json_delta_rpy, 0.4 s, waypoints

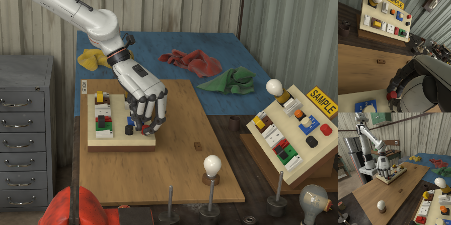R 575 -245 75, 1 1 -100, 60 -80 0, 8, tips 15 50 175, 33 79 177, 6 78 177, -14 61 80, -31 59 72. Base. Camera 55 -1556 755, 37 83 -41, 92 -38 6

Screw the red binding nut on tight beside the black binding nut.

{"arm": {"position": {"x": -0.1, "y": -1.1, "z": 0.1}, "rotation": {"roll": -0.3, "pitch": 0.2, "yaw": -25.0}, "grip": 0.00, "thumb": {"thumb_x": 12.8, "thumb_y": 32.1, "thumb_z": -13.1}, "index": {"index_x": -3.5, "index_y": -15.2, "index_z": -6.5}, "middle": {"middle_x": 0.7, "middle_y": -17.6, "middle_z": -9.3}, "ring": {"ring_x": -0.2, "ring_y": 0.4, "ring_z": -0.3}, "little": {"little_x": 0.8, "little_y": -0.5, "little_z": 0.5}}, "base": {"forward": 0.0, "left": -0.2, "turn_left": 0.0}}
